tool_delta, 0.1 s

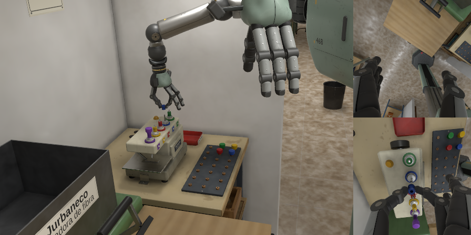R -93 537 1488, 4 100 -1, 94 -4 -34, 10, tips 0 -16 144, 23 78 145, 0 12 146, -23 78 145. L 139 179 624, 0 100 0, -16 0 99, 126, tips 0 76 145, 23 -74 147, 0 -74 147, -23 -74 147. Base. Camera 803, -3 37 93, 100 7 0

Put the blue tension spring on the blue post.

R500500504500500500490t500510496i500500500m500486493r500500500 L500500500500500500500
